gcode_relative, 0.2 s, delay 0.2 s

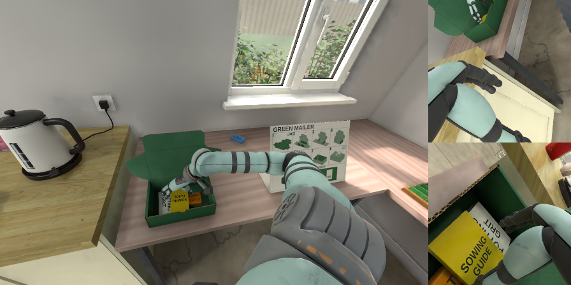R 411 -250 885, 12 -8 -99, 57 82 0, 81, tips 13 -10 103, 18 89 104, 4 89 105. L 367 291 958, 0 0 -100, -23 97 0, 75, tips 13 4 104, 18 -83 106, 4 -83 105. Base. Head -47 35. Camera 98 -64 1424, 51 -60 -62, -73 -68 6

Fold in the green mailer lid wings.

T1 G91 G1 X15.8 Y23.9 Z23.8
T2 G91 G1 X-16.5 Y-0.2 Z0.0 A0.0 B0.0 C0.0 S75.3
